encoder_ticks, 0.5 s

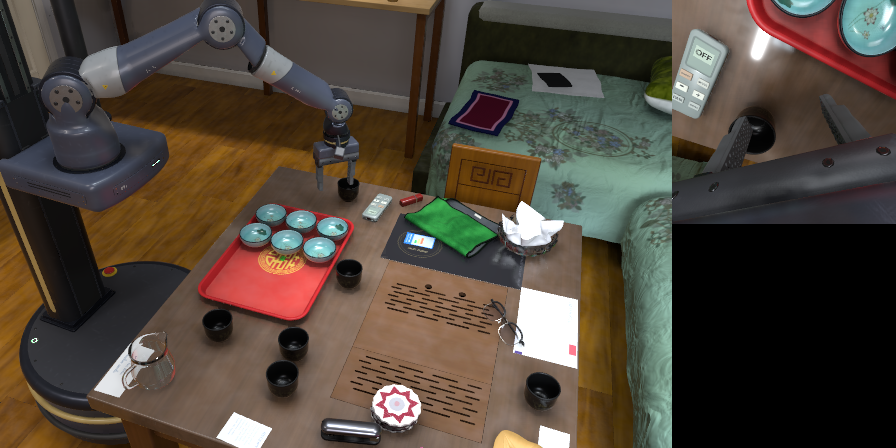R joints -33 74 51 0 56 79, 560 328 85, -1 -1 -100, -71 -70 2, 76. Torso joints 460. Base. Camera 1055 -883 930, -30 74 -60, 92 38 1
1668,2894,2626,2043,2682,2947,76,460,0,0,2048

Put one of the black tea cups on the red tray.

1632,2973,2445,2044,2777,2999,76,460,0,0,2048
